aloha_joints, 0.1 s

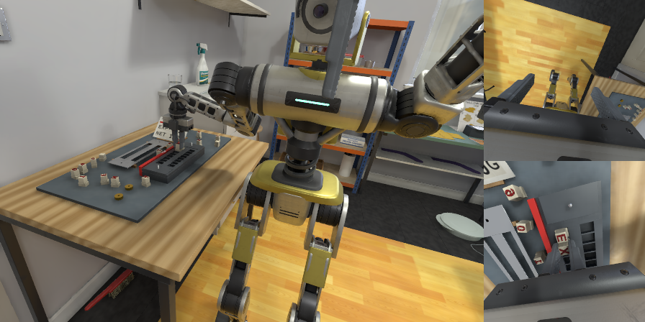R joints -54 -4 98 113 -123 107 101, -155 -498 73, 0 0 -100, 0 100 0, 17. L joints 141 11 -121 63 141 -101 42, 458 84 464, 0 0 -100, 0 -100 0, 110. Torso joints 406. Base. Camera 698 18 491, -87 -24 -43, -31 95 9
[2.469, 0.193, -2.106, 1.093, 2.469, -1.757, 0.738, 1.00, -0.942, -0.064, 1.710, 1.967, -2.140, 1.874, 1.771, 0.16, 0.406, 0.000, 0.000, 0.000]

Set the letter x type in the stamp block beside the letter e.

[2.468, 0.194, -2.107, 1.093, 2.469, -1.757, 0.737, 1.00, -0.937, -0.070, 1.702, 1.964, -2.151, 1.862, 1.767, 0.12, 0.405, 0.000, 0.000, 0.000]
